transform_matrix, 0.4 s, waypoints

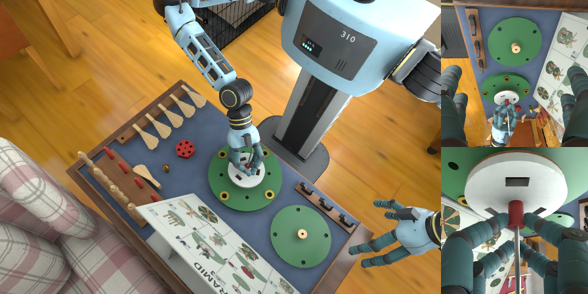R 432 31 107, 31 56 -77, -87 49 1, 11, tips 19 -11 130, 19 16 130, -19 5 130, -19 -5 130. L 414 346 252, 14 -33 -93, 99 6 12, 112, tips 19 66 131, 19 -66 131, -19 -66 131, -19 66 131. Base. Camera 727 169 884, -34 -28 -90, -68 73 3
right matrix: -0.383 -0.870 0.312 0.432 -0.663 0.494 0.563 0.031 -0.643 0.009 -0.765 0.107; gripper: 0.011; thumb: 0.019 -0.011 0.130; index: 0.019 0.016 0.130; middle: -0.019 0.005 0.130; ring: -0.019 -0.005 0.130
left matrix: -0.020 0.990 0.137 0.414 0.943 0.065 -0.328 0.346 -0.333 0.123 -0.935 0.252; gripper: 0.112; thumb: 0.019 0.066 0.131; index: 0.019 -0.066 0.131; middle: -0.019 -0.066 0.131; ring: -0.019 0.066 0.131
base: 0.000 0.000 0.000

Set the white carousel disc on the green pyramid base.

right matrix: -0.383 -0.869 0.313 0.432 -0.663 0.495 0.562 0.031 -0.643 0.008 -0.766 0.079; gripper: 0.000; thumb: 0.019 0.003 0.124; index: 0.019 -0.008 0.118; middle: -0.019 -0.015 0.118; ring: -0.019 0.015 0.118
left matrix: -0.021 0.990 0.137 0.414 0.944 0.065 -0.324 0.345 -0.330 0.122 -0.936 0.252
